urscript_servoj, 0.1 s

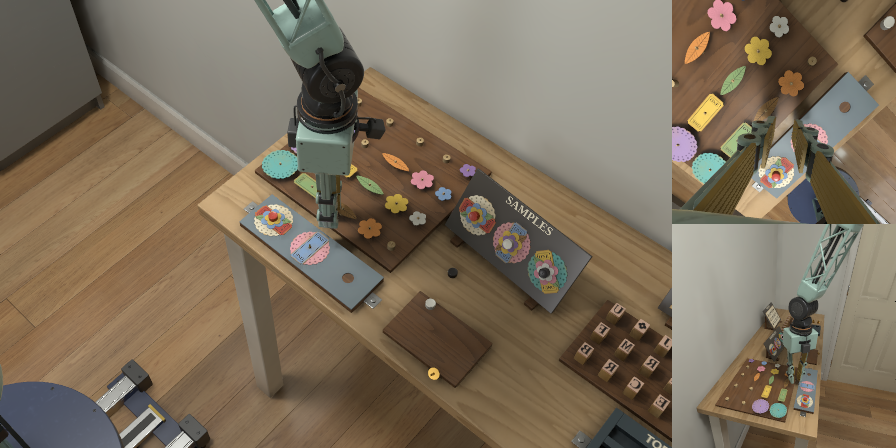R joints 27 49 110 0 21 28, 680 -328 67, 0 0 -100, -82 -58 0, 29. Torso joints 207. Base. Camera 75 -903 1185, 43 40 -81, 67 -74 -1
servoj([0.4665, 0.8538, 1.9222, -0.0007, 0.3694, 0.4898])
rq_move(214)
set_torso([0.207])
set_base([0.000, 0.000, 0.0000])

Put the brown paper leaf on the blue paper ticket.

servoj([0.4567, 0.8622, 1.8934, 0.0032, 0.3897, 0.7228])
set_base([0.000, 0.000, 0.0001])
